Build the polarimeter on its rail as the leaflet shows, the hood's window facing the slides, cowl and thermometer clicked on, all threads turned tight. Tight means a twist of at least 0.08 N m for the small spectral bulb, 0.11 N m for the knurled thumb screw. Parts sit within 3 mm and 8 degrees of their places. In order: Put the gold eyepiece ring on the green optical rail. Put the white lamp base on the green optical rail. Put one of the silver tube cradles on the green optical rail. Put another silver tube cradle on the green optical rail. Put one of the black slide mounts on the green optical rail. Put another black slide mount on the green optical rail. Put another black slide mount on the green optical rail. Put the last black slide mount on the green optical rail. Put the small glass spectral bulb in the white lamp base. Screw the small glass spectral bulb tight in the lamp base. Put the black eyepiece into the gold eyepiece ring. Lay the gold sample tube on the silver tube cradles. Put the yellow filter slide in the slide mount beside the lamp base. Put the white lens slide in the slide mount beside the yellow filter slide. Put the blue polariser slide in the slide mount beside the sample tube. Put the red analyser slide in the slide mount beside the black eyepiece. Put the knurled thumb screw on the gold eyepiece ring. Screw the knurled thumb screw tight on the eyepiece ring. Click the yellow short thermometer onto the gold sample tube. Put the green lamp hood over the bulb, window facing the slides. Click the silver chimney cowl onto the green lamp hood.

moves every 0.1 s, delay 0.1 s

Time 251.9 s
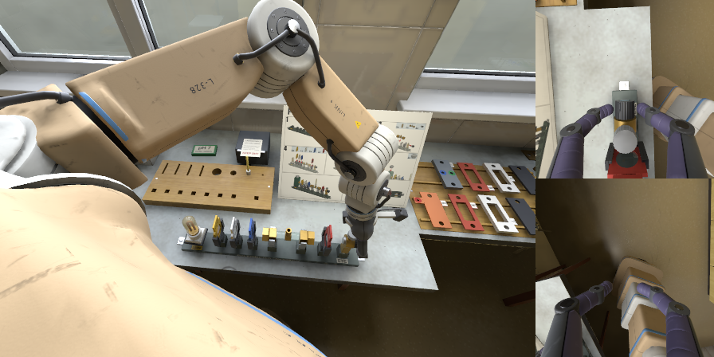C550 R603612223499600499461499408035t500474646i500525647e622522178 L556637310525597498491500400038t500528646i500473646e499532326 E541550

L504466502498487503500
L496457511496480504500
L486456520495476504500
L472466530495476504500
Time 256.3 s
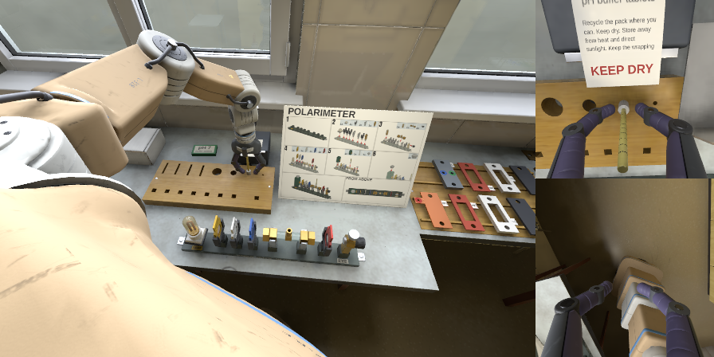C550 R603612222499600499461499408035t500474646i500525647e622522178 L482652380500600500600500490024t500521646i500481646e451549348 E541550

Lt500496500i500505500
Lt500496500i500505500
Lt500496500i500505500
Lt500496500i500505500
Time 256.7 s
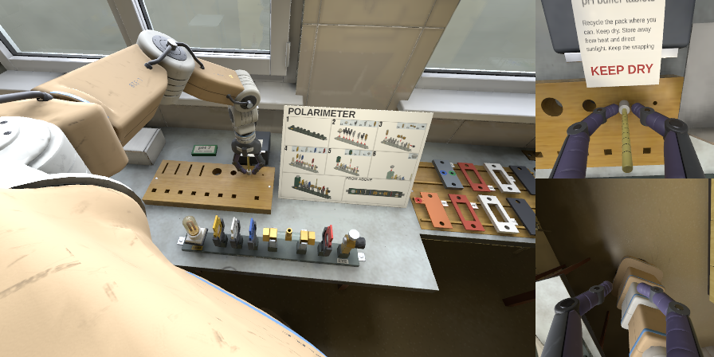C550 R603612222499600499461499408035t500474646i500525647e622522178 L482652380500600500600500490015t500517646i500485647e451549348 E541550

Lt500496500i500499500
L500498499t500499500i500502499
L500494499t500495498i500512496
L499488499t500490495i500521491
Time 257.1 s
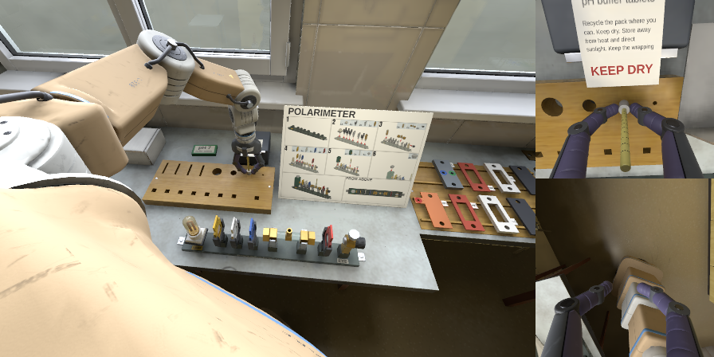C550 R603612222499600499461499408035t500474646i500525647e622522178 L482652380500600500600499490013t500515646i500486647e451549348 E541550

L499478498501501500500t500486494i500524489
L501468495501503500500t500486494i500522490
L505462486500506500500t500485494
L510461476499508500500
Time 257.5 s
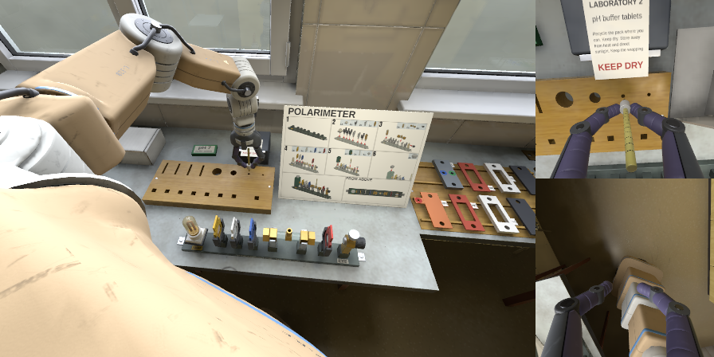C550 R603612222499600499461499408035t500474646i500525647e622522178 L484638377501600501599499484010t500514646i500488646e446541348 E541550

L514468464499509501500
L518476455499509501500
L520482451500509501500
L521484450500508500500
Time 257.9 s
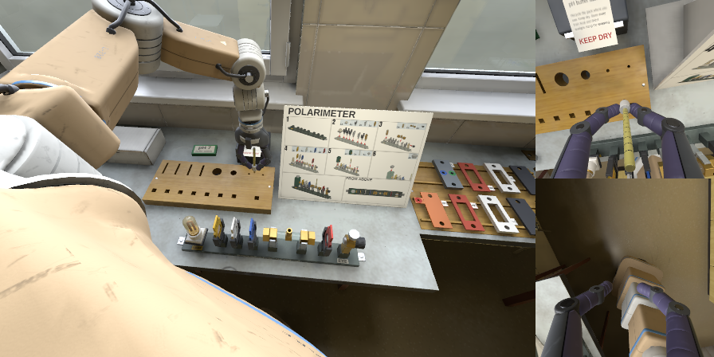C550 R603612222499600499461499408035t500474646i500525647e622522178 L491629359500600501596500471010t500514646i500488646e444535348 E541550

L520486450499508500500
L520485451499509500500e523490498
L521485451499509500500
L521485450499510500500
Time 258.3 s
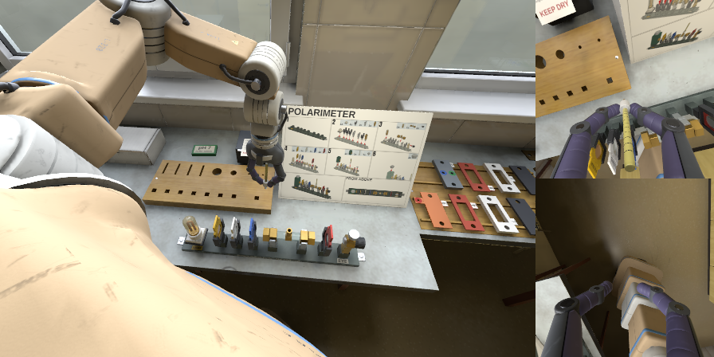C550 R603612222499600499461499408035t500474646i500525647e622522178 L500623339501600501591500459010t500514646i500488646e452531348 E541550

L521486451499510501500e535484494
L520486451499510501500e538482491
L518487454499509500500e537486488
L516490460499508500500
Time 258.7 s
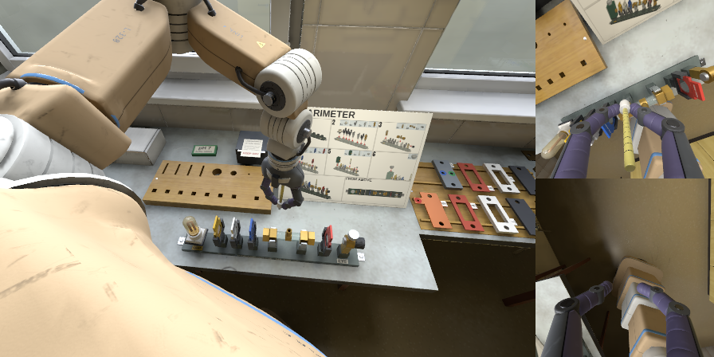C550 R603612222499600499461499408035t500474646i500525647e622522178 L509618319500600501585500447010t500514646i500488646e466525344 E541550

L511500473499507500500
L505511486499505500500
L501513495
L498510499
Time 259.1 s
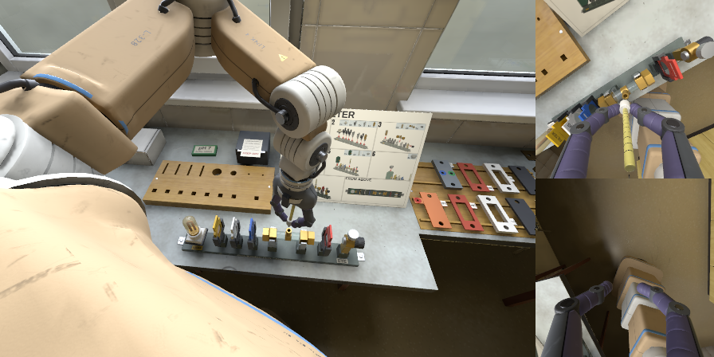C550 R603612223499600499461499408035t500474646i500525647e622522178 L511622314500600500581500442010t500514646i500488646e474527342 E541550

L498505500
hold
hold
hold
hold
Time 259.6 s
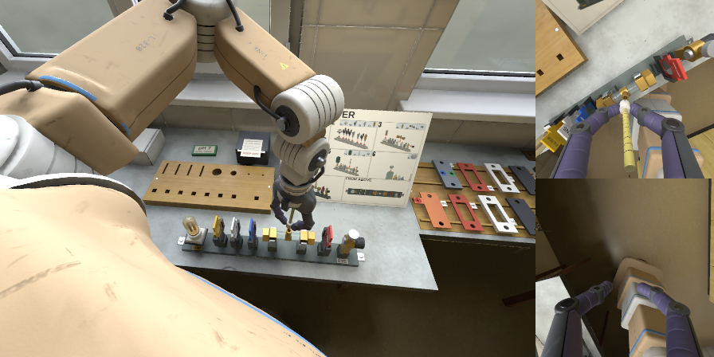C550 R603612222499600499461499408035t500474646i500525647e622522178 L511623314500600500582500442010t500514646i500488646e474528342 E541550

L498499500
L498500500
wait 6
L499500500500500498500
L500501500500500497500
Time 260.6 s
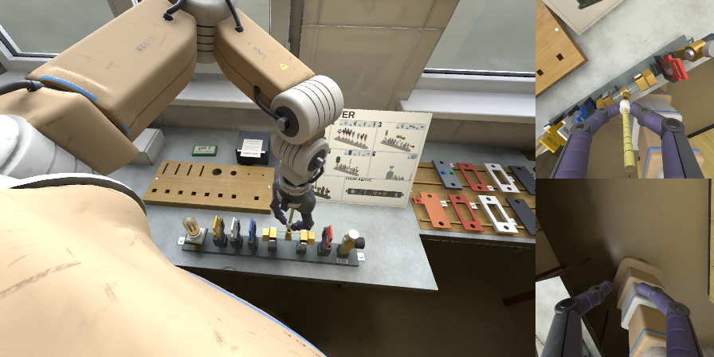C550 R603612222499600499461499408035t500474646i500525647e622522178 L511624314501600500582499442010t500514646i500488646e473528343 E541550

L500503499
L499506499
L499509500
L499509500
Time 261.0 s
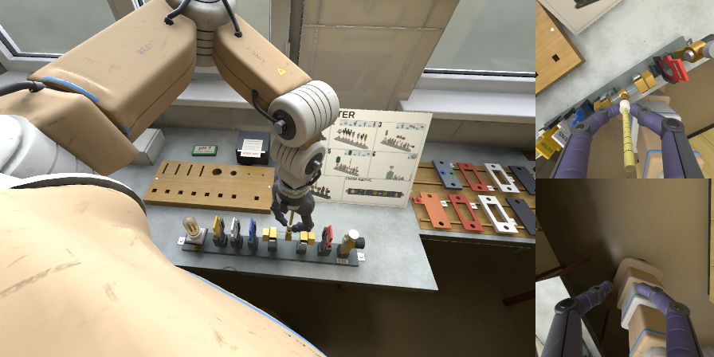C550 R603612223499600499461499408035t500474646i500525647e622522178 L512627314502600500581498442010t500514646i500488646e473531343 E541550

L498507500
L498505500
L498503500
hold
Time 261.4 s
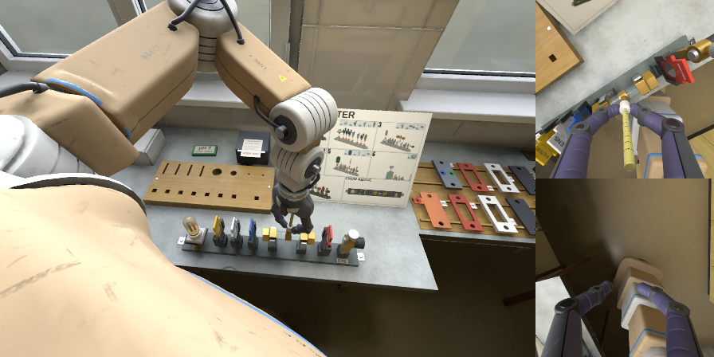C550 R603612223499600499461499408035t500474646i500525647e622522178 L512628314503600500581498442010t500514646i500488646e474532343 E541550

hold
Lt500475486i500536478
L498503500t500463474i500550457
L498506500t500460469i500553449
L499509499i500554449
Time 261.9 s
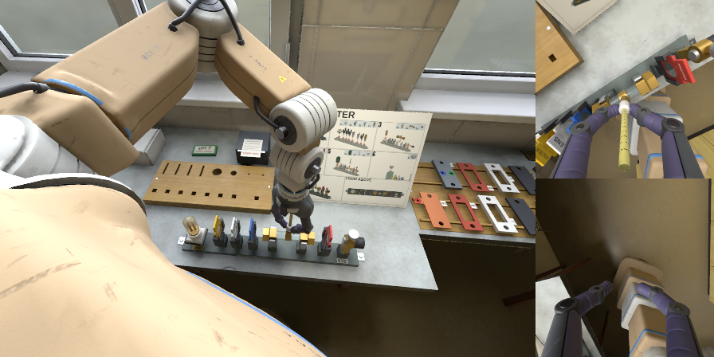C550 R603612223499600499461499408035t500474646i500525647e622523178 L512629314502600500581498442007t500511643i500487646e474532343 E541550

L499511499t500462472
L499511500
L498510500
L498511500
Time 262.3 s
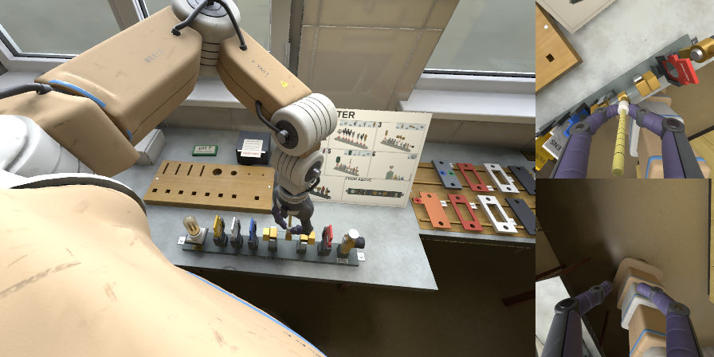C550 R603612223499600499461499408035t500474646i500525647e622523179 L512630314503600500581498442007t500511643i500487645e475534344 E541550

hold
hold
L498502501t500465475i500553454
L498495501t500469480i500549462
